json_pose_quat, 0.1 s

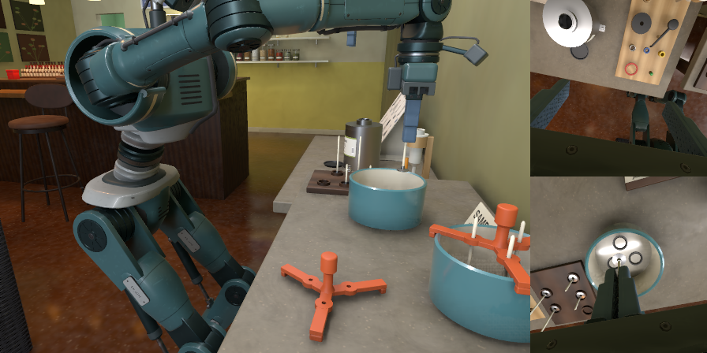R 588 -152 1018, -1 1 -100, 0 -100 -1, 3. L 456 376 1193, 0 0 -100, 0 -100 0, 110. Base. Camera 513 -830 1148, -25 92 -31, 96 26 -1
{"right": {"position": [0.588, -0.152, 1.018], "rotation": [0.004, -1.000, -0.001, 0.004], "gripper": 0.003}, "left": {"position": [0.456, 0.376, 1.193], "rotation": [0.000, -1.000, -0.001, 0.000], "gripper": 0.110}, "base": [0.000, 0.000, 0.000]}

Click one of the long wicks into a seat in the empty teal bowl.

{"right": {"position": [0.592, -0.153, 1.016], "rotation": [0.003, -1.000, 0.000, 0.002], "gripper": 0.000}}
